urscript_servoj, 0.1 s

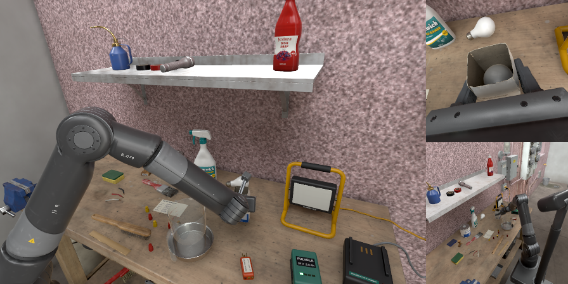R joints 38 29 -11 107 89 53 -126, 604 -353 89, 83 20 -53, 23 -97 0, 61. Camera -45 -604 635, 80 44 -41, 46 -89 -5
servoj([0.6651, 0.5124, -0.1958, 1.8740, 1.5480, 0.9173, -2.2047])
rq_move(113)

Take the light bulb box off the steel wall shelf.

servoj([0.6679, 0.5253, -0.1923, 1.8781, 1.5625, 0.9165, -2.2261])
rq_move(116)
